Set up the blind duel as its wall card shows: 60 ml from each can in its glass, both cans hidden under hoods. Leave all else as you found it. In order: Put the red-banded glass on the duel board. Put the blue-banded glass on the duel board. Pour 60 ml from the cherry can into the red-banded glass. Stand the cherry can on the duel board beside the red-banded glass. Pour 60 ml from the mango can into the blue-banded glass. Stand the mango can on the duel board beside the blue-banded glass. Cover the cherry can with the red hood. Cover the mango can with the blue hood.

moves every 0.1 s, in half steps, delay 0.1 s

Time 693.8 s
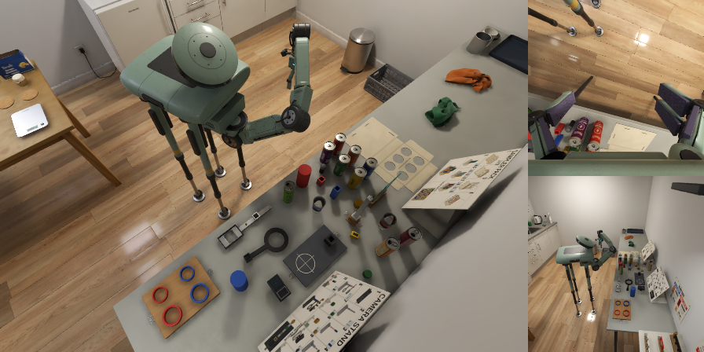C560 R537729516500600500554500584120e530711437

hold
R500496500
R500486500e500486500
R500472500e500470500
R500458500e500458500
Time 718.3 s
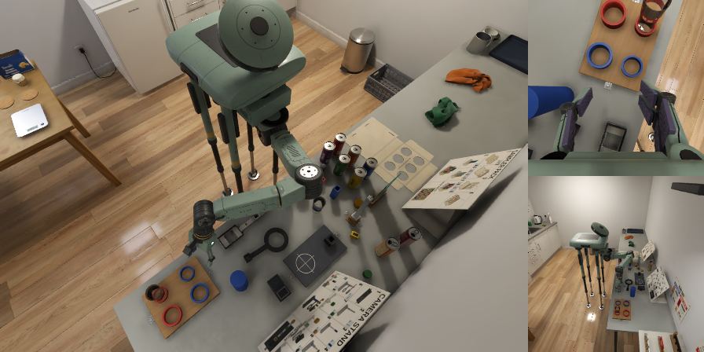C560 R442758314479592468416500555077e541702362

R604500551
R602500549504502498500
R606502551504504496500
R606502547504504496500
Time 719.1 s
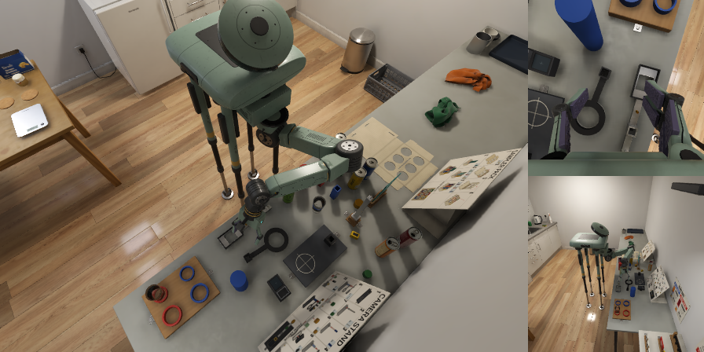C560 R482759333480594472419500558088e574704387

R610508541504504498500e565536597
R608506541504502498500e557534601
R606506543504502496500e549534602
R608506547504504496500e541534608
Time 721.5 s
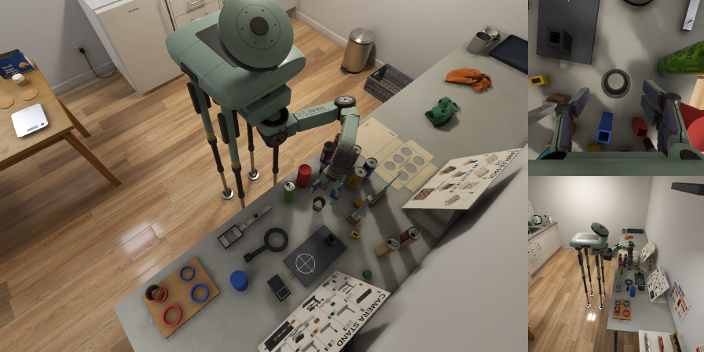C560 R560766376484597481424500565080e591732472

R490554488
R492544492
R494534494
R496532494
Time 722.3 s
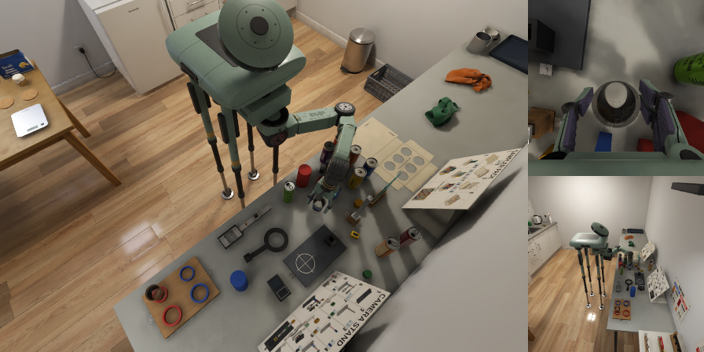C560 R557781373483597480424500565073e591741470

hold
hold
hold
R500500500500500500476
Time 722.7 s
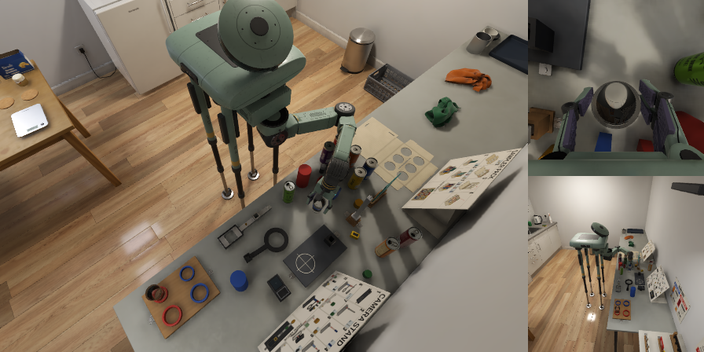C560 R558782373484597480424500565073e591741470

hold
hold
hold
hold
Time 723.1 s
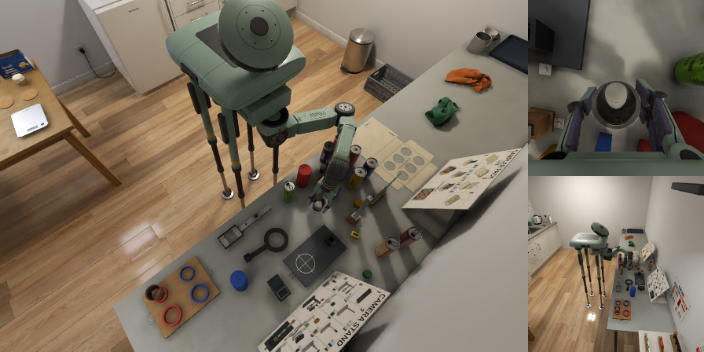C560 R558782373484597480424500565053e591741470

hold
hold
R500500500500500500495
hold
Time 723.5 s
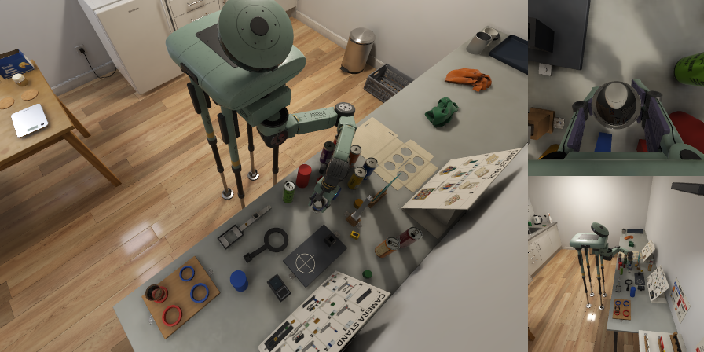C560 R558782373484597480424500565051e591741470

hold
hold
hold
R500484500
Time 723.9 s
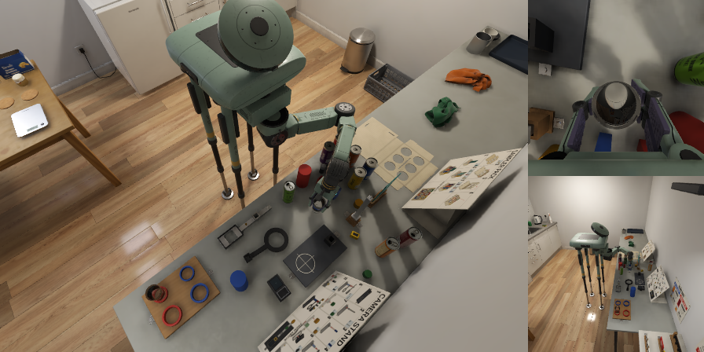C560 R558782373484597480424500565051e591741470

R500468500
R500454500
R500448500
R500454500
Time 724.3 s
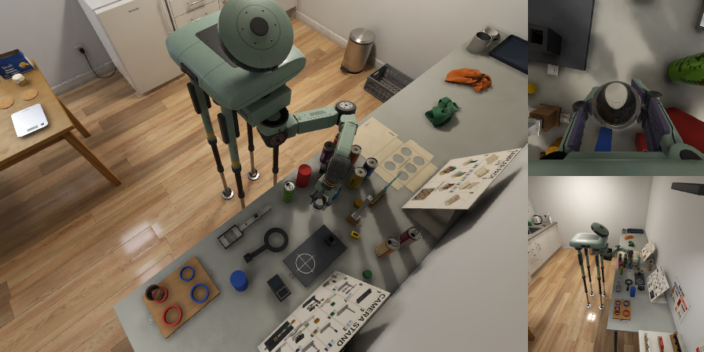C560 R558775373484597480424500565051e592738469

R500470500
R500486500
hold
hold
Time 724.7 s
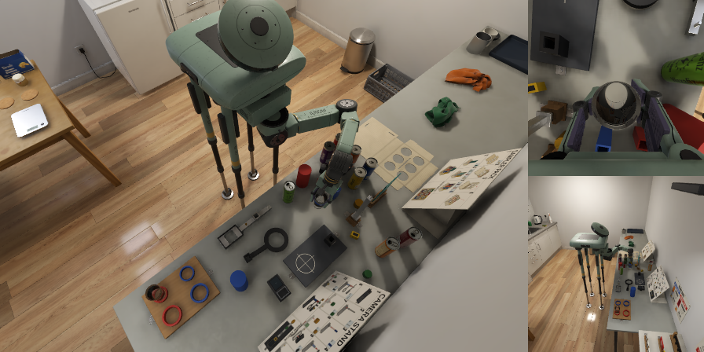C560 R558769373484597480424500565051e592734468

hold
R484496490500502502500
R466492478
R442488463500502500500
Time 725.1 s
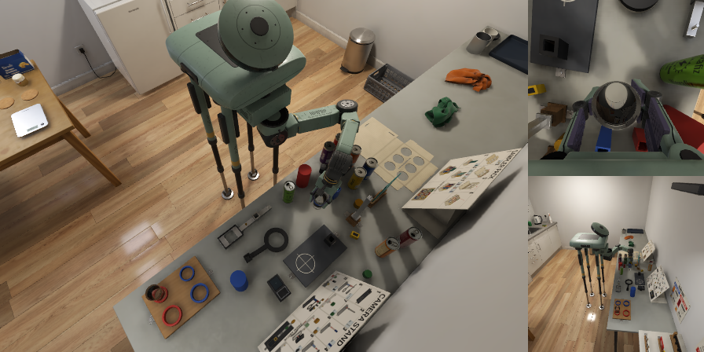C560 R556769371483597481424500565051e592734467

R424486455500502500500
R410484447500504500500
R403484443498504500500
R402484445498504500500
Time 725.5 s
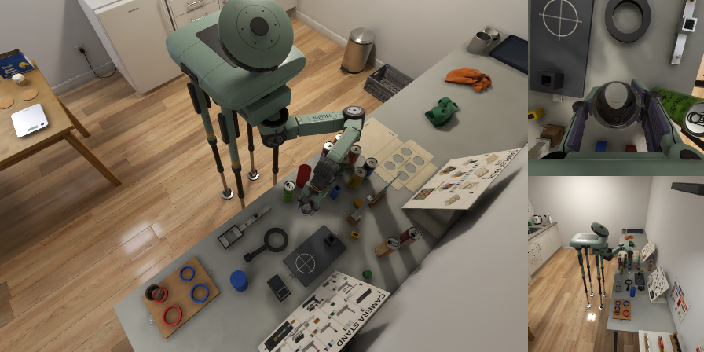C560 R539766361483597482426500567051e596728451

R402486447
R400488445500504502500e483474376
R396490445e475474376
R398492447498504502500
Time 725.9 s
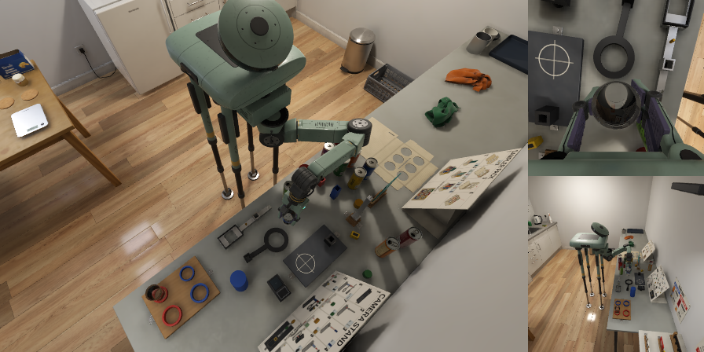C560 R519763350482597482427500569051e595720426

R398494449498504500500
R398496451498504500500
R396496451498504502500
R396496451500504502500
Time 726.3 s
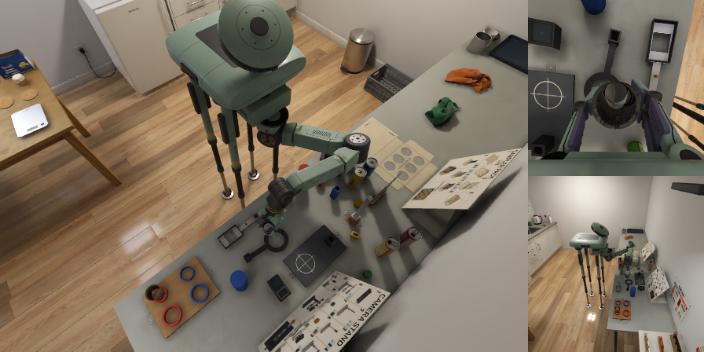C560 R497762339482597482429500571051e586713401

R398498451
R398502451498504500500
R394504449498504500500
R398504451498504502500
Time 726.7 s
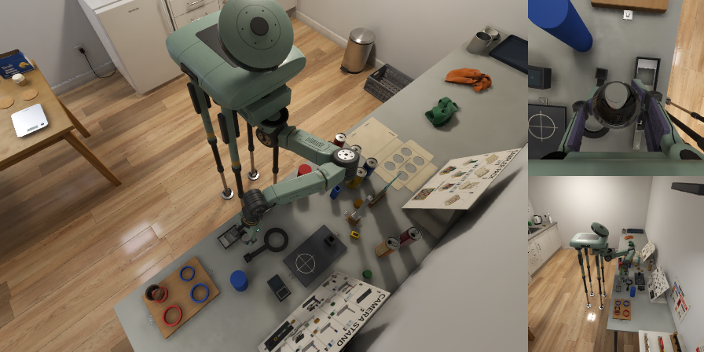C560 R476762329482597483431500573051e571709381

R400506453e415506431
R398510453498504500500
R396512451500504500500
R396514451
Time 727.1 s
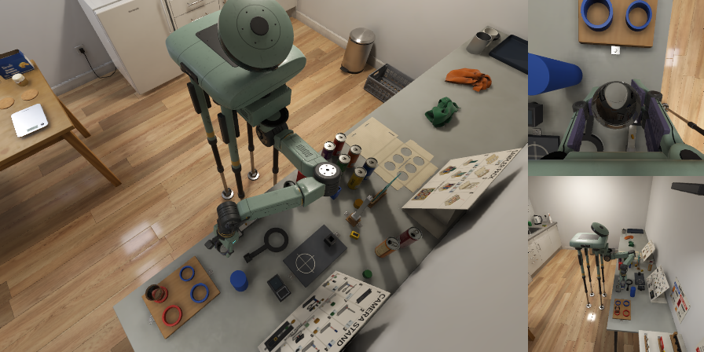C560 R451764318481597484433500575051e547709362

R396516451498504502500
R396520451
R400520453498504500500
R408518457
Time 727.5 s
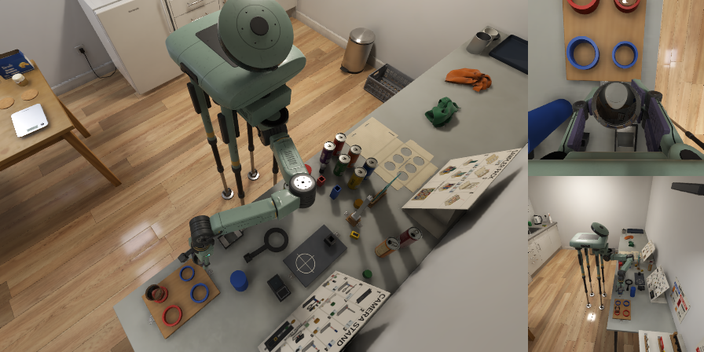C560 R432767309480597484435499576051e530711355

R422518463498502500500
R444514472498502502500
R466510480
R486504488
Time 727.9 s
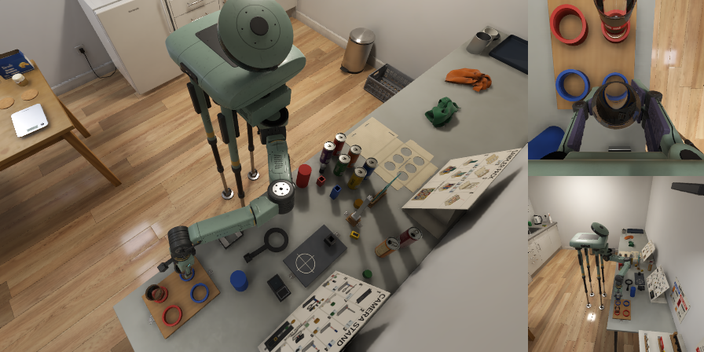C560 R417770302480597484436500577051e512714351

hold
hold
hold
R500500500
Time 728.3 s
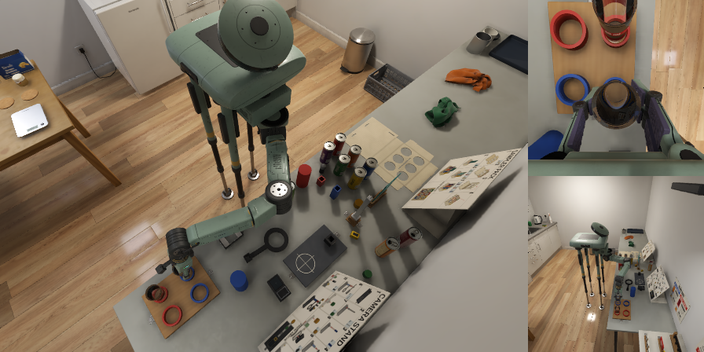C560 R416770301480596483436500577051e510715351

hold
hold
R502510498
R504522496
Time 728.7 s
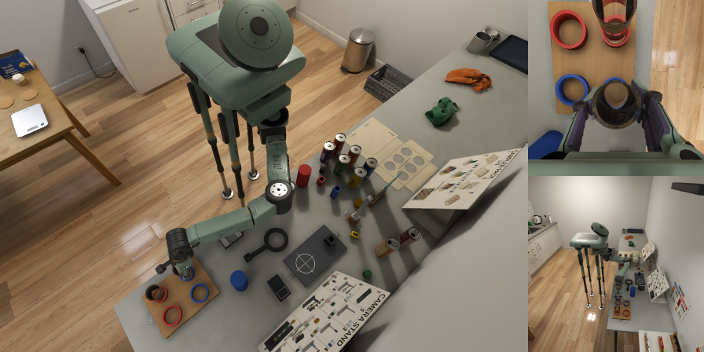C560 R416771301480597483436500577051e510715351

R504526496
R502522498
R500520500
R500518500
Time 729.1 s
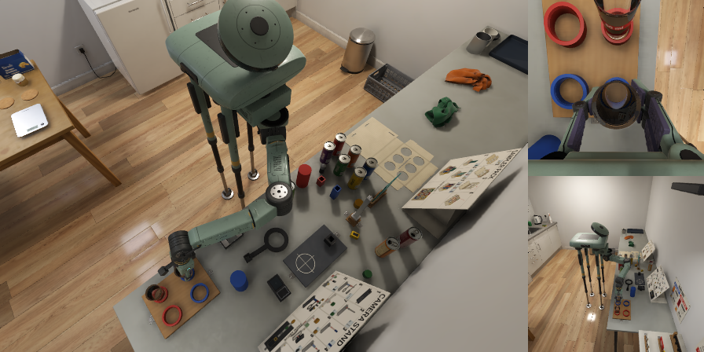C560 R417776301480597483436500577051e510718351

R500512500
hold
hold
R500500500500500500523
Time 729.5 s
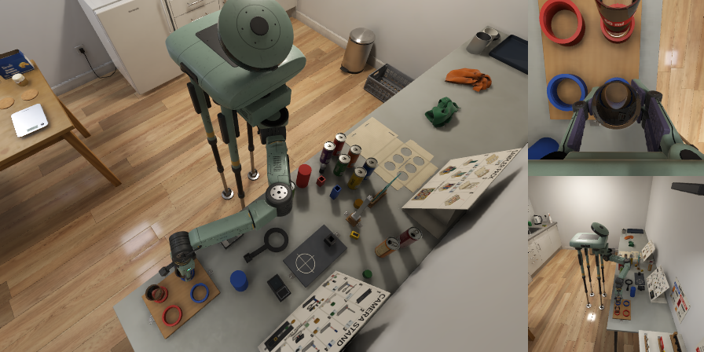C560 R417778301480597483436500577051e510718351

hold
hold
hold
hold
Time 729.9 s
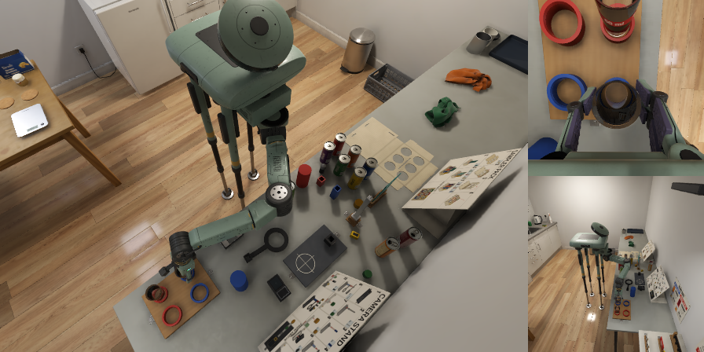C560 R417778301480597483436500577067e510718351

hold
hold
hold
R504482502
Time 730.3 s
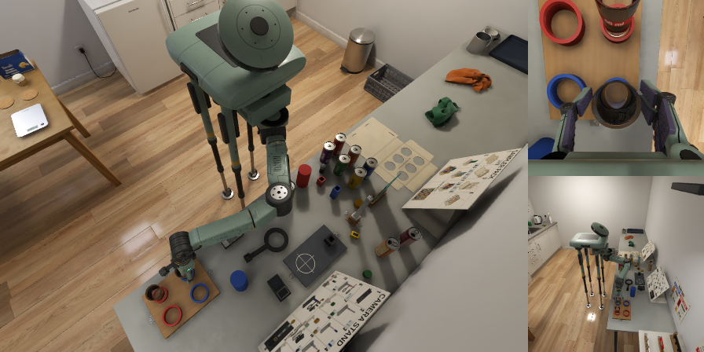C560 R417778301480597483436500577075e510718351

R508462506
R516438508
R528426510500498500500
R552430510500492500500
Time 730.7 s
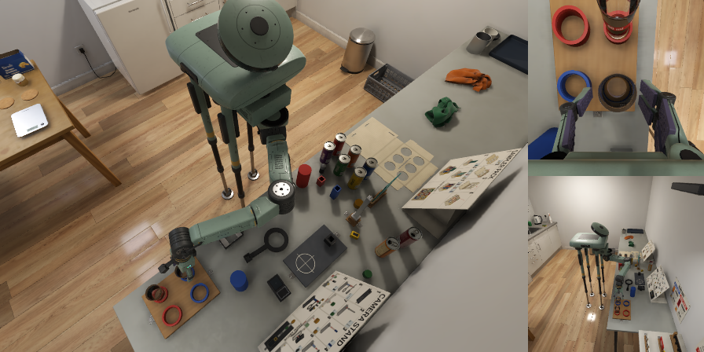C560 R419768302480596483436500577075e512715351

R580442509498486502500
R598456507498482504500
R608464505498482504500
R608468505498482502500
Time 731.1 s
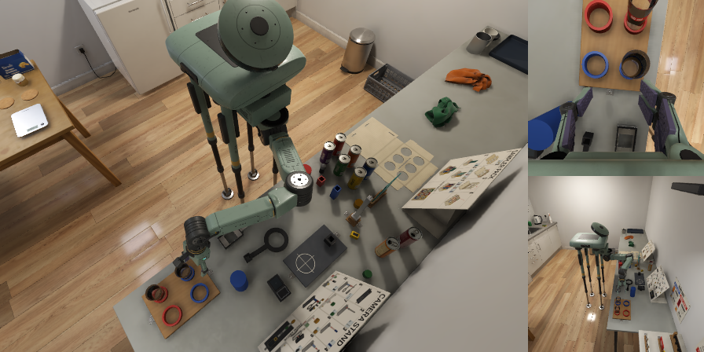C560 R436757304480596479429500570075e527707355

R610470505498480502500
R614470505498478502500e592490545
R612470505498480502500
R610472507498480502500
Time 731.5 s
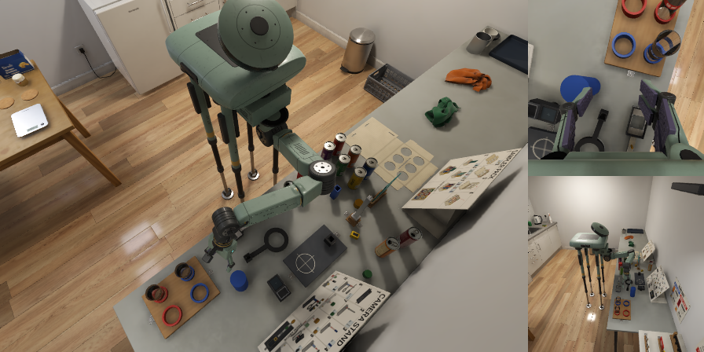C560 R459750305481595474419500559075e547703364

R612474507496480502500
R616476509496480502500
R614480509496480502513
R614484509496480502500
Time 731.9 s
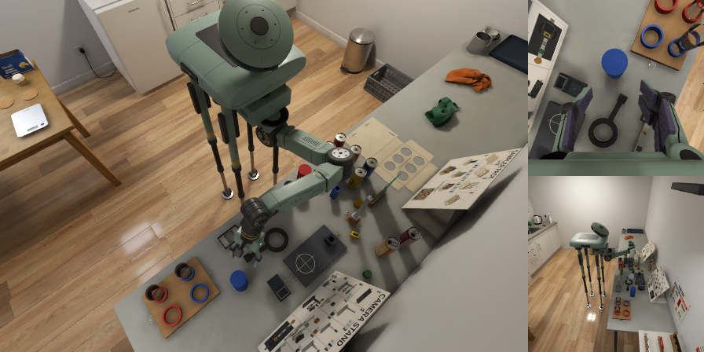C560 R486744308484593468411500545077e568702381

R612486509496480502500
R612488511496478500500
R614490513498478500500
R614494513496480500500
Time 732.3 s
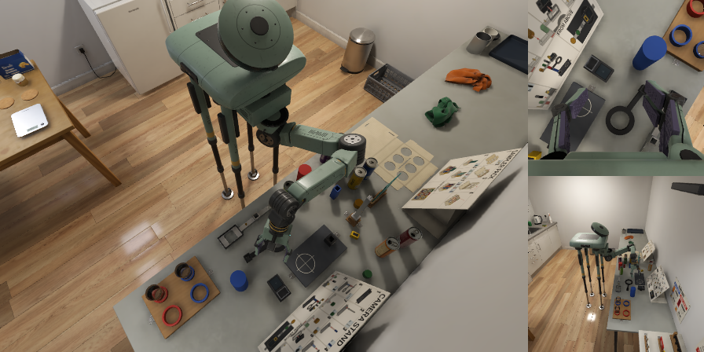C560 R506742310487592463406500533088e577702392

R616496513496480502500
R614500515496480502500e539520572
R616500517496478500500e535522570
R616502517496478500500
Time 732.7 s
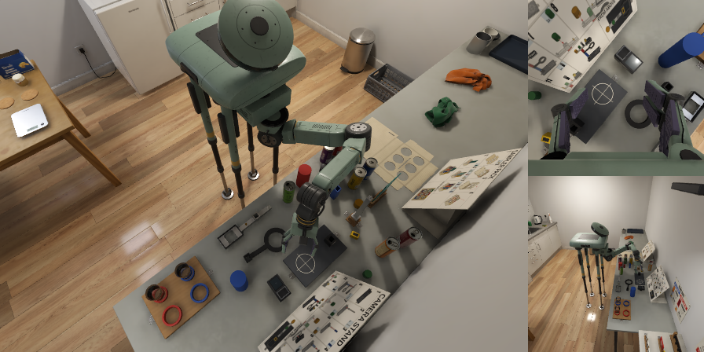C560 R530741313491591459402499519088e586705408

R614502515494478500500
R614502515494480500500
R616502517496480498500
R616502517496478498500
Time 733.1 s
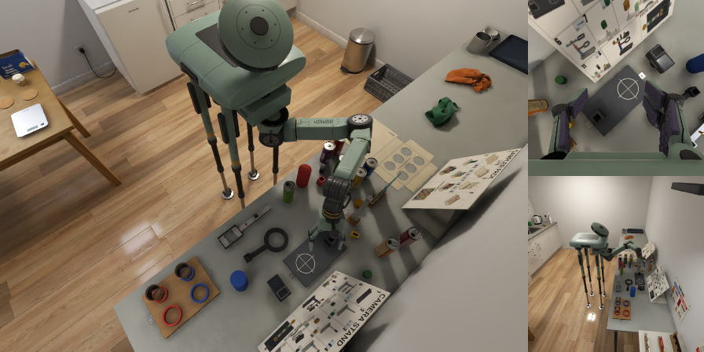C560 R554741317498589454400500504088e592709423

R616502515496478498500
R614502515494478500500
R616502517494478500500
R614502517494480498500
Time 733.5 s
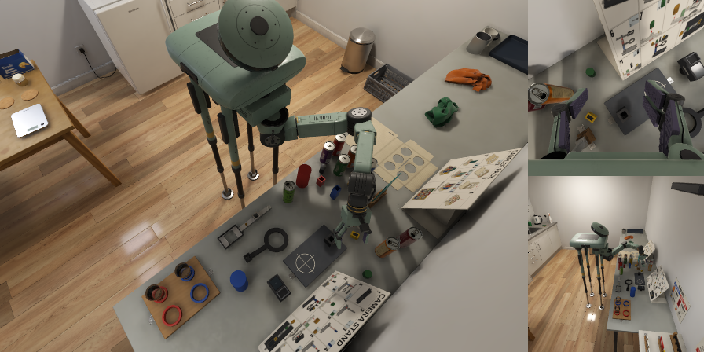C560 R579742320505587451401499488088e594712434

R614502517496480498500
R614502519496478498500
R614504521494478498500
R614506525494478496500
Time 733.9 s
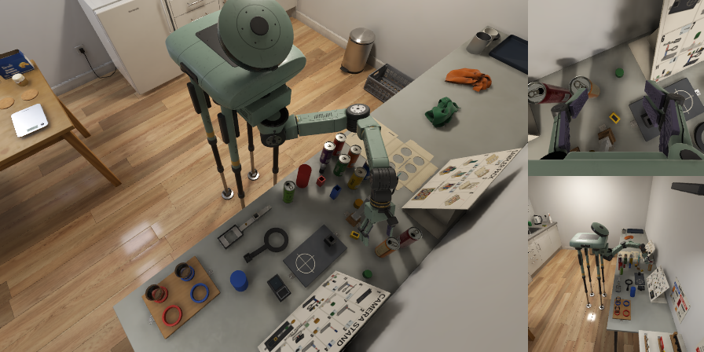C560 R602742324513586450404500474089e595715441

R612508529496480498500
R608512535496480498500
R602516543494480498500
R588518549496482496500
